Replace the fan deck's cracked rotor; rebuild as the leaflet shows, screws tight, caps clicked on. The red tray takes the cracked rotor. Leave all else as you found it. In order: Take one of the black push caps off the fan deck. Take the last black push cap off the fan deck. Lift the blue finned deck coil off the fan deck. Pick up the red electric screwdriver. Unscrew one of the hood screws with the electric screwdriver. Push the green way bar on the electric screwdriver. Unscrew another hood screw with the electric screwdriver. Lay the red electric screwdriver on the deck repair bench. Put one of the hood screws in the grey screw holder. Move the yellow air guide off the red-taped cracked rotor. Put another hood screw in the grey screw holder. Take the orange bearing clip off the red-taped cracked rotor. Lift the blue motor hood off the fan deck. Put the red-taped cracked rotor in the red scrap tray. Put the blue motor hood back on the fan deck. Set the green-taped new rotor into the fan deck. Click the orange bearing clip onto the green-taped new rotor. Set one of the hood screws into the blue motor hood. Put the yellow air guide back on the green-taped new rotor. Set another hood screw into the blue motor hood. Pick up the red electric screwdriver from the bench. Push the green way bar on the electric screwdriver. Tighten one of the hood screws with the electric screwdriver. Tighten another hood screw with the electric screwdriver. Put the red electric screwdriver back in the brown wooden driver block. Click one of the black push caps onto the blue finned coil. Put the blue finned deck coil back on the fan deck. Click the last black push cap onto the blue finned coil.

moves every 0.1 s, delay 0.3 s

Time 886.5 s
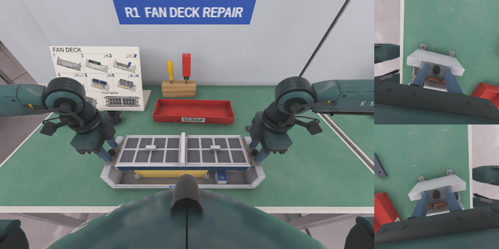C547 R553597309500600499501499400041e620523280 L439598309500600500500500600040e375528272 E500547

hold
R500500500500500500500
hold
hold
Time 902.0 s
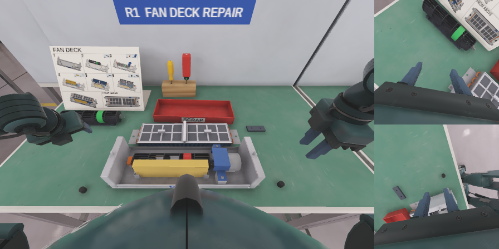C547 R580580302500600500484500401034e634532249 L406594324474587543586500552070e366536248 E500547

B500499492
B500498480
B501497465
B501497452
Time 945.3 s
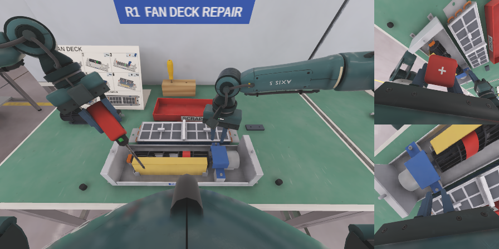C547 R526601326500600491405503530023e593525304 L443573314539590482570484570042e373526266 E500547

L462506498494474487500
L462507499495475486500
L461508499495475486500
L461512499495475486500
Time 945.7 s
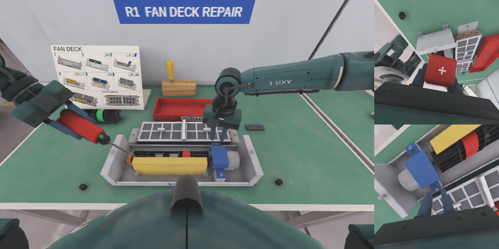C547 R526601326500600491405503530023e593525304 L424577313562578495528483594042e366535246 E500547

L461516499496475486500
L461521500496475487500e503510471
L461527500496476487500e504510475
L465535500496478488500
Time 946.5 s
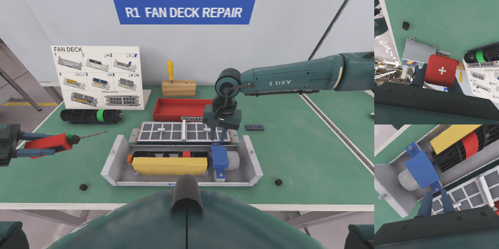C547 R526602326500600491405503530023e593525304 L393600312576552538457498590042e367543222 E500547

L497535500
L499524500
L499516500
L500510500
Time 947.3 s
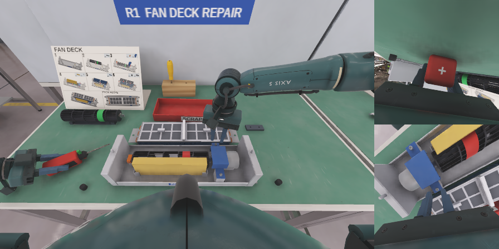C547 R526602326500600491405503530023e593525304 L390620313574552542451501587042e365541237 E500547

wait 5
R498500502
hold
hold
hold
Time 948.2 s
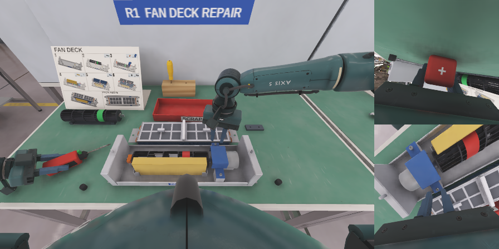C547 R526602326500600491405503530023e592526304 L390620313574552542451501587042e365541237 E500547

R499502501 L500502500500500499500
R498505501 L500500500499500500520
R498509500
R499512500 L500499500
R500513499
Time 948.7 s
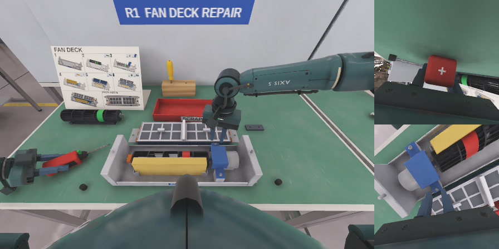C547 R526602327500600491405503530023e592526304 L390620312575552541451502587042e365541236 E500547

R500512499
R500508499
hold
hold
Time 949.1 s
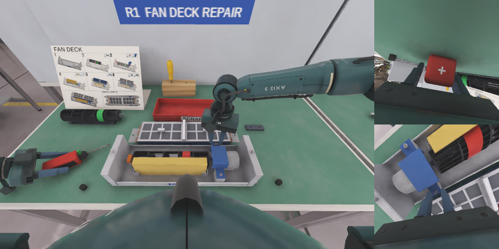C547 R525607326500600491405503530023e592529305 L390620312574553541451502587062e365541236 E500547

R500500500500501500478
hold
hold
hold
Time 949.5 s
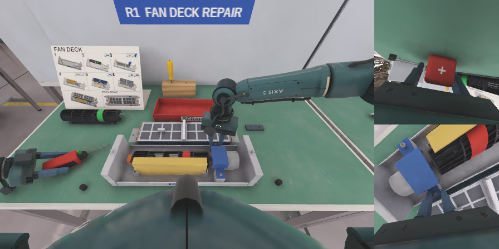C547 R525609326500600491405503530023e592529305 L390620312574553541451502587062e365541236 E500547

hold
R498500501
L500500500
hold
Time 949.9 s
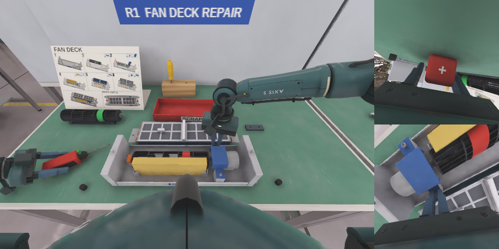C547 R526609326501600491405503531008e592529305 L390620312574553541451502587062e365541236 E500547

hold
L500497500
L500494500
L500488500
L500482500
L500475500
L501469499e501497481
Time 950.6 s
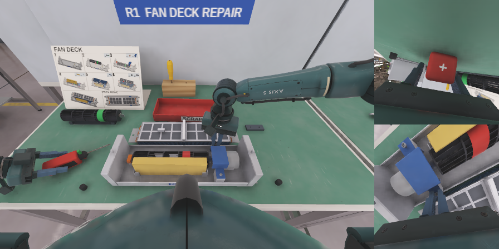C547 R526609326501600491405504531008e592529305 L390618312574553541451502587062e365541233 E500547

L508464499500502502500e502496478
L518463498499503505500e502496480
L532469497497505509500e502496485
L544478497496507513484
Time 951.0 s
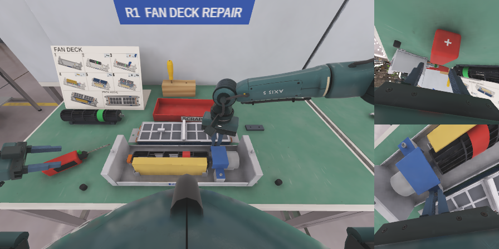C547 R526609326501600491405504531008e592529305 L390606312574553541451501587062e366540224 E500547

L549487497496507515500
L551492496495508515500
L552495495495508515500
L551498495495508515500
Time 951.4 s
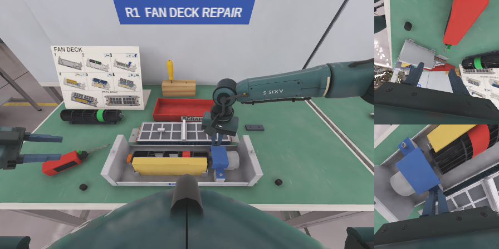C547 R526609326501600491405504531008e592529305 L406594311567567532459498591053e367538221 E500547

L550500495495508515500
L550500495495508515500
L550501495495507515500
L550502496496507515500e513500573
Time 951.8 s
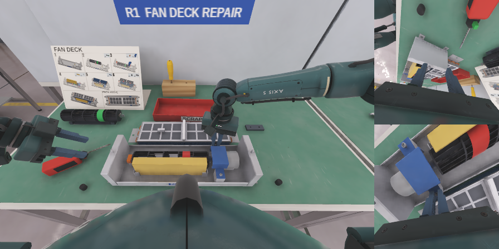C547 R526609326501600491405504531008e592529305 L428592309552583519471496596046e365537234 E500547

L551503496495508516500e523496581
L550503495495508516500e537495583
L549504495495507515500e548492578
L548504496495507515500e555490571
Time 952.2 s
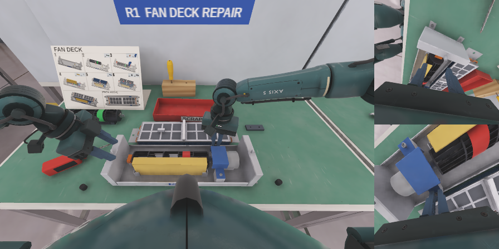C547 R526609326501600491405504531008e592529305 L450593307532594509484496599046e371538265 E500547

L542502496496507513500
L534502496497506510500
L523502497498504507500
L514501499499502504500
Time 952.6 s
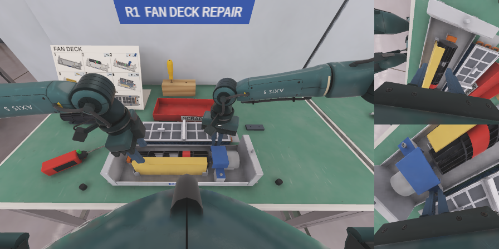C547 R526609326501600491405503531008e592529305 L473594305507600499496501600046e394534296 E500547

L507500500499501502500
hold
L500500500
hold
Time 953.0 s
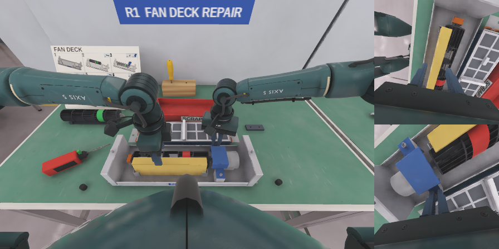C547 R526609326501600491405504531008e592529305 L480594305500600497500503600046e405533303 E500547

hold
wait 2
R498496501 L500504501
R498492501 L500509501
R498488501 L500516501500501499500
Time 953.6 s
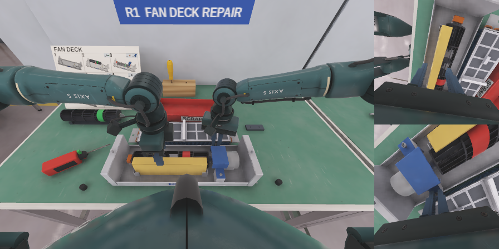C547 R526609326501600491405504531008e592529305 L480594305499600497500503600046e405533303 E500547

R500485501 L500520501
R506483503 L500519501
R514483506 L500515500501500500460
R526488513 L500509499501500500460
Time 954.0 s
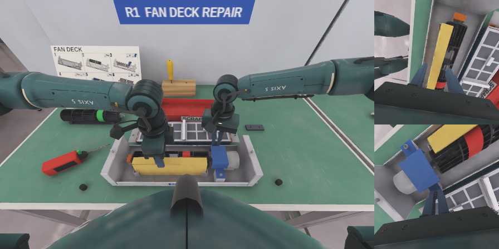C547 R526603326500600491405503531008e593527304 L480601305500600497501503600046e405536303 E500547

R536495519 L500502500500500500460
R542502523 L500499500500500500465
R545506525
R545508525e514503490
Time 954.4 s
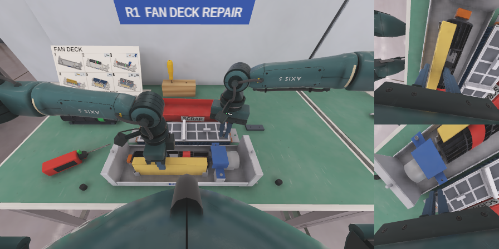C547 R536599332500600491405502531008e600525300 L480604305500600497501503600026e405539303 E500547

R544510525 L500500501
R544511525
R544513524
R543513524
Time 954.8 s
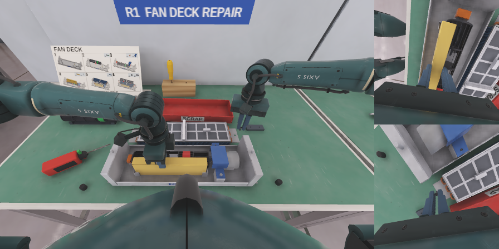C547 R556602343500600491405502531008e606528296 L480604305500600497501503600025e405539303 E500547

R541514523
R534514520
R526514515
R516512510
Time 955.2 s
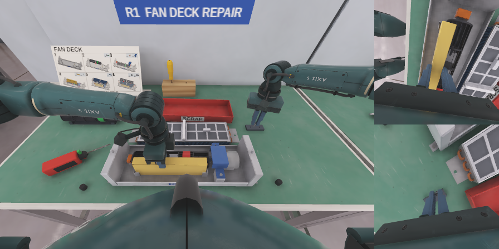C547 R574608354499600491405502531008e608532294 L480604305500600497501503600025e405539303 E500547

R508509505
R502505502
hold
hold
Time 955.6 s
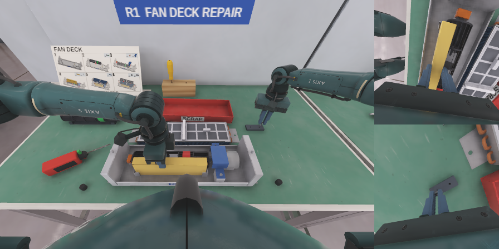C547 R582614358500600491405502531008e607536296 L480604305500600497501503600025e405539303 E500547

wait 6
R500500499
hold
hold
hold
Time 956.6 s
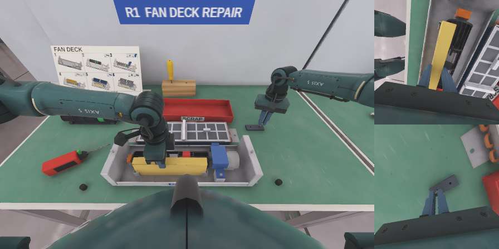C547 R582614358500600492405502531008e607536296 L480604305500600497501503600025e405539303 E500547

R500505501
R500509502
R499510502
R500508501
R500505500
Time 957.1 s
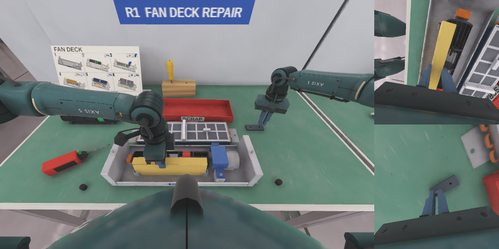C547 R582616359500600492405502531008e606537296 L480604305500600497501503600025e405539303 E500547

hold
hold
hold
R500502500 L500495500
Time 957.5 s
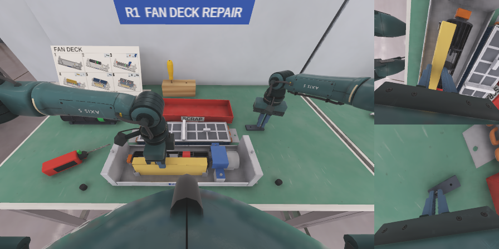C547 R582618359500600492405502531008e606538297 L480604305500600497501503600025e405539303 E500547

R500504500500499500512 L500490500
L500482500
L500475500
L499466501
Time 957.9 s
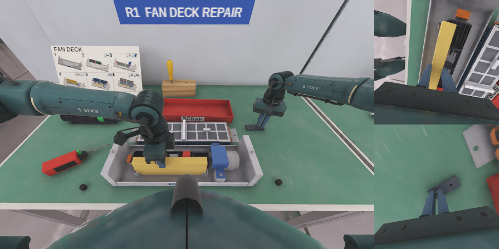C547 R582619359500600492405502530013e606539297 L480602305500600497501503600025e405538303 E500547

L499461503
L500462512
L500469524500500500500e502482499
L500486536501500500500
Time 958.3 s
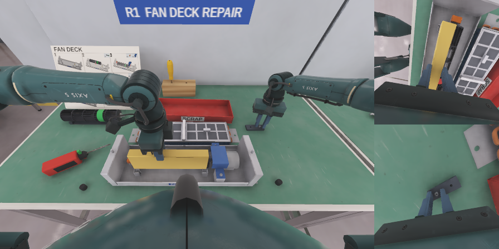C547 R582619359500600492405502530020e606539297 L480588306500600498501502600025e404531303 E500547

L501504543502500500500
R500498500 L501521541502500500500
R500495501 L501531535
R500490501 L501535522
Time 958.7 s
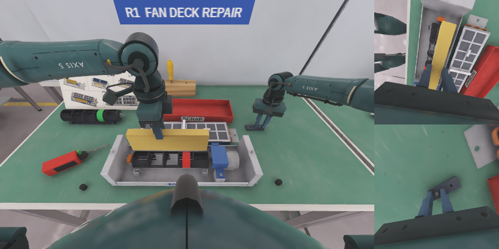C547 R582619359500600492405502530020e606539297 L480582320500600498501502600025e406527303 E500547

R499484501 L500533510
R496474497 L500527503
R490467491 L500521501
R481467482e508479492 L500517501501500500500
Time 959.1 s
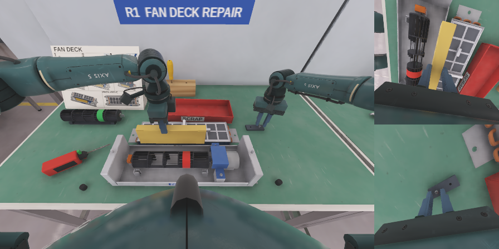C547 R582613359500600492405502530020e606537296 L480597330500600499501501600025e409535305 E500547

R473471473499501500503 L500514502
R469477466 L500510503
R467482464 L500506504
R466486463
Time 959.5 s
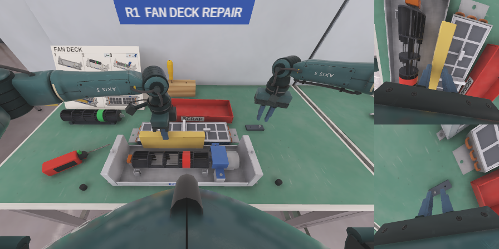C547 R573600350500600492405503531023e610529292 L480604331500600500501500600025e410539306 E500547

R465489462
R465491462
R465492462
R465493462e495491503
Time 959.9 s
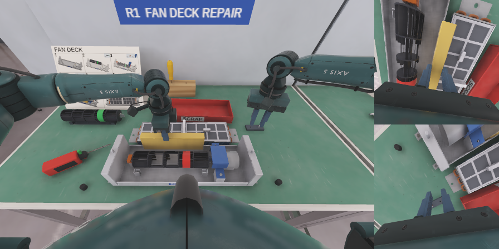C547 R560594335501600492405503531023e613525289 L480605332500600499501501600025e410539306 E500547

R464495462e492490506
R464498461e489491509
R465501461499499501500
R466506463
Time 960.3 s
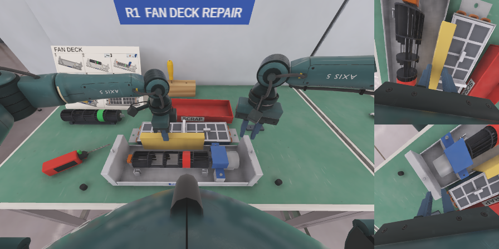C547 R545591318501600492405503531023e611521290 L480605332500600499501501600025e410539306 E500547

R468512466
R477519474500500500500
R485523483
R493520492
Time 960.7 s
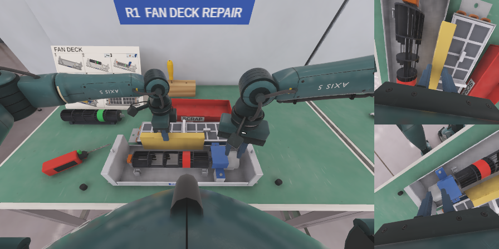C547 R531593302500600491405503530023e603520297 L480605332500600499501501600025e410539306 E500547

R498514498
R500507500
R500502501
hold
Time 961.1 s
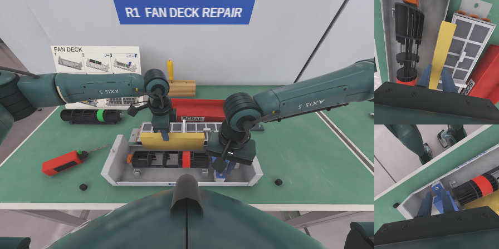C547 R526602297500600491405503530023e598524301 L480605332500600499501501600025e410539306 E500547

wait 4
R500507500 L500502503502500500511
R500515500
R501517499
R501513499
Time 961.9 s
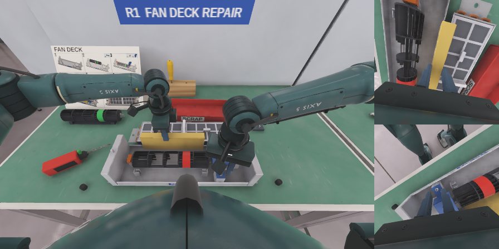C547 R526602297500600491405503530023e598524301 L480605332500600499501501600025e410539306 E500547

R500507499
hold
R500501500
R500500500500500500477
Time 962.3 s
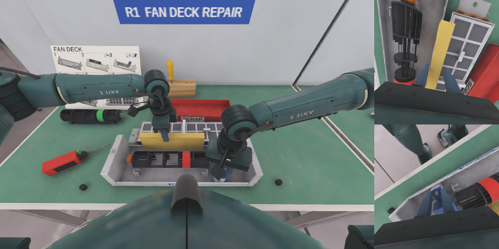C547 R527608296500600491405503530023e597528302 L480605332500600500501500600036e410540306 E500547

hold
hold
hold
hold
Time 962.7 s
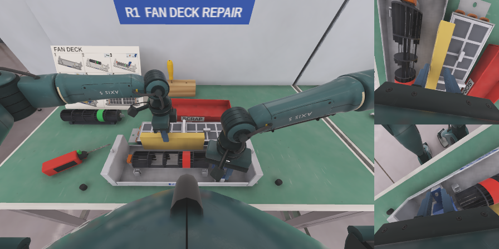C547 R527609296500600491405503530016e597528302 L480605332500600500501500600036e410539306 E500547

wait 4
L500497500
L500494500
L500490500
L499487499
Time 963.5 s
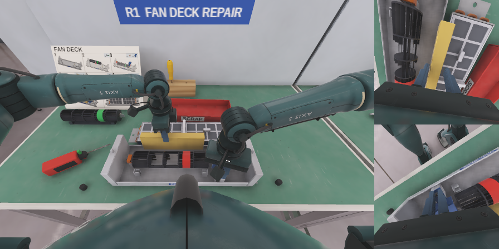C547 R527609296500600491405503530008e597528302 L480605332500600500501500600036e410539306 E500547

L493487495
L485489490
L473494482
L463500476e464495477
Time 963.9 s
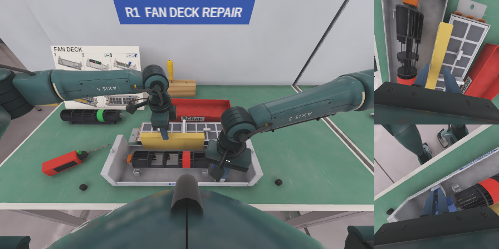C547 R526609296500600491405503530008e597528302 L480600332500600500501500600036e408537305 E500547

Re499497500 L457504473
L457505472500500500508
L461506474
L468506479
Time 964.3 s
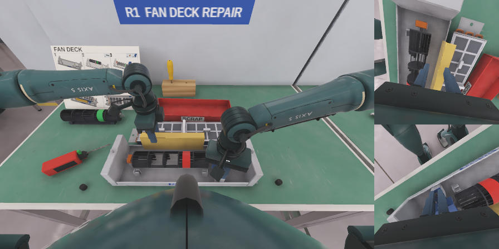C547 R527608296500600491405503530008e597527302 L467598323500600501501499600036e393535295 E500547

L478505485
L487503491
L494501496
L498500499
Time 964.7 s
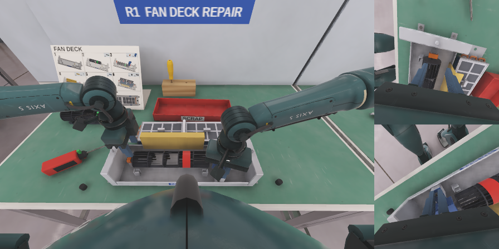C547 R527608296500600491405503530008e597527302 L451600313501600501501499600044e381536282 E500547

hold
L500500500
hold
hold
hold
